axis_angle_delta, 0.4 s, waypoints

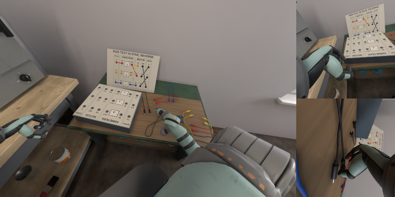R 379 -416 18, 22 -69 -69, 95 31 0, 11, tips 14 23 90, 14 56 91, 6 37 62. L 468 132 224, -15 -45 -88, -95 31 0, 12, tips 14 -22 90, 14 -57 92, 6 -37 62. Base. Head -36 41. Camera 141 -49 612, 50 -44 -75, -57 -81 9

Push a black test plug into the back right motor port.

right position: 0.0 0.0 -0.4; rotation: 0.86 0.37 0.36 0.1; gripper: 1.2; thumb: 0.0 0.0 0.0; index: 0.0 0.0 0.0; middle: 0.0 0.0 0.0
left position: 0.0 0.0 0.0; rotation: 0.26 -0.41 0.87 0.5; gripper: 1.1; thumb: 0.0 -0.1 0.0; index: 0.0 0.0 0.0; middle: 0.0 0.0 0.0
base: 0.0 0.0 0.0
head: 1.0 -0.3
